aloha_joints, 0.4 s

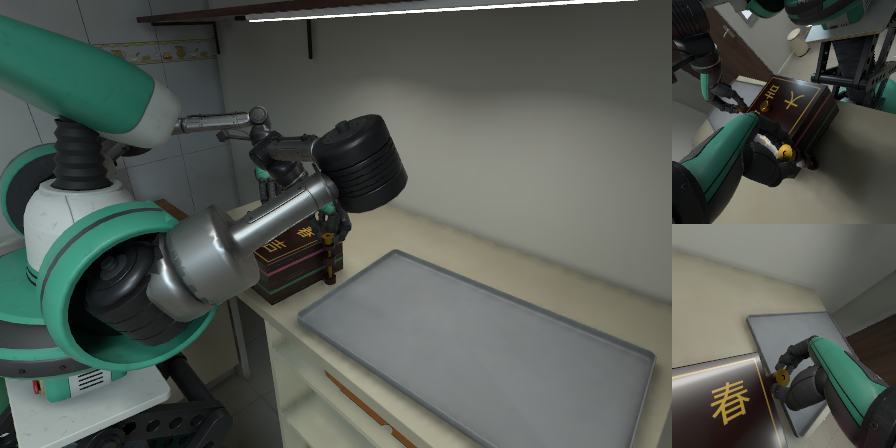R joints 128 27 -106 114 83 -102 130, 467 -79 121, -1 0 -100, 66 -75 -1, 19, tips 17 30 124, 24 64 125, 6 66 125, -10 42 56, -22 42 51. L joints 114 52 -99 92 135 -84 -80, 477 162 119, 0 -1 -100, 46 89 -1, 20, tips 16 -29 124, 24 -64 126, 6 -64 126, -11 -43 56, -22 -42 51. Torso joints 188. Base. Camera -15 -643 529, 60 66 -46, 73 -68 -3
[1.998, 0.910, -1.725, 1.603, 2.350, -1.460, -1.393, 0.21, 0.016, -0.029, 0.124, 0.024, -0.064, 0.126, 0.006, -0.064, 0.126, -0.011, -0.043, 0.056, -0.022, -0.042, 0.051, 2.240, 0.465, -1.856, 1.992, 1.453, -1.776, 2.277, 0.20, 0.017, 0.030, 0.124, 0.024, 0.064, 0.125, 0.006, 0.066, 0.125, -0.010, 0.042, 0.056, -0.022, 0.042, 0.051, 0.188, 0.000, 0.000, 0.000]

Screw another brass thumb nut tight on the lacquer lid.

[2.025, 0.943, -1.748, 1.643, 2.342, -1.391, -1.297, 0.27, 0.016, -0.027, 0.124, 0.025, -0.067, 0.126, 0.007, -0.068, 0.126, -0.011, -0.044, 0.055, -0.022, -0.042, 0.051, 2.250, 0.505, -1.852, 2.043, 1.414, -1.734, 2.190, 0.26, 0.017, 0.028, 0.124, 0.023, 0.068, 0.125, 0.005, 0.069, 0.125, -0.011, 0.042, 0.056, -0.021, 0.042, 0.051, 0.187, 0.000, 0.000, 0.000]
